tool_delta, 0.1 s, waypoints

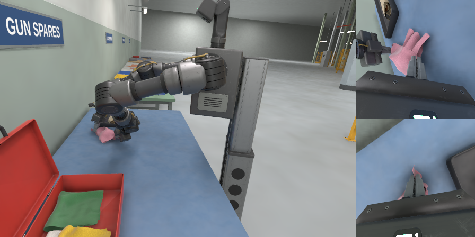R -476 534 1268, -34 94 5, 14 0 99, 3. L -315 522 1166, -51 61 60, 40 79 -46, 2. Base. Camera 1351, 2 32 95, 100 -7 0

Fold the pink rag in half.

R504500487501500501497 L500487488499499499498 B500500500
